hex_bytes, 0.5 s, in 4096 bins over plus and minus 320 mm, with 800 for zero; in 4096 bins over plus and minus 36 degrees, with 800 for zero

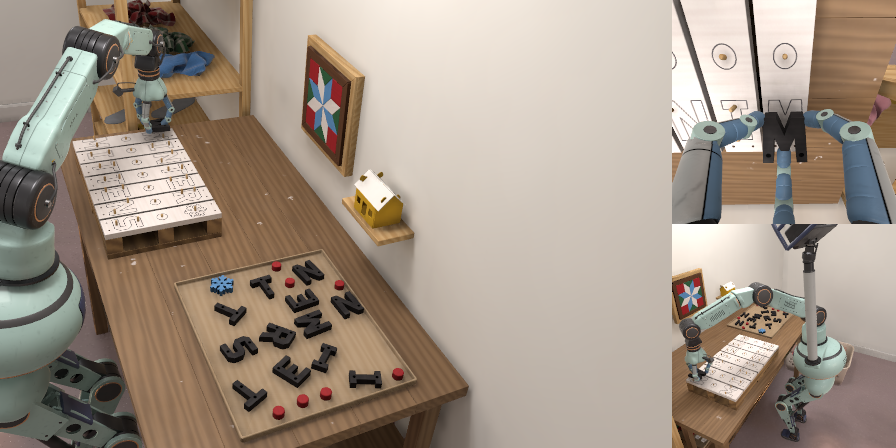R -454 960 1774, 0 100 0, 7 0 100, 48, tips 0 -32 147, 28 16 147, -27 15 146. Base. Camera 1077, 6 58 81, 100 -9 0

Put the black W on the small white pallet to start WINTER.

8217F883A8117FC831C4E8008008008008008007FC7F7806801802800
